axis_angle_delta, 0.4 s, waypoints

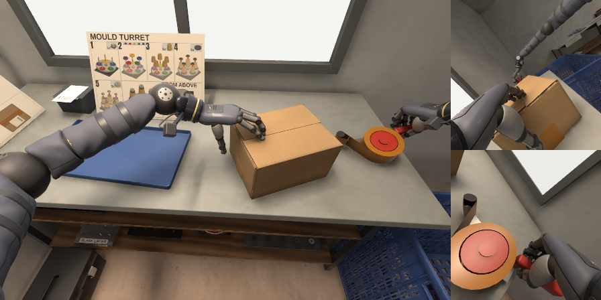R 683 -524 843, 19 -12 -97, 93 34 14, 16, tips 16 30 124, 21 61 125, 4 60 125, -12 59 122, -28 58 109. L 539 -15 898, -2 -49 -87, -7 87 -49, 96, tips 15 11 123, 21 -101 125, 4 -105 125, -13 -105 121, -28 -103 103. Base. Head 4 46. Camera 130 5 1289, 70 4 -72, 6 -100 0

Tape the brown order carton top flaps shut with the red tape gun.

right position: 0.6 2.5 2.7; rotation: -0.02 -0.88 0.48 22.2; gripper: 0.1; thumb: -0.2 3.1 -1.3; index: -0.1 -1.7 -0.6; middle: 0.0 -0.8 -0.3; ring: 0.0 -0.4 -0.1; little: 0.0 0.0 0.0
left position: 0.0 0.2 -0.9; rotation: 0.97 0.25 -0.02 1.7; gripper: 8.3; thumb: 0.0 0.0 0.0; index: -0.1 1.1 0.2; middle: 0.0 0.5 0.1; ring: 0.0 0.0 0.0; little: 0.0 0.0 0.0
base: 0.0 0.0 0.0
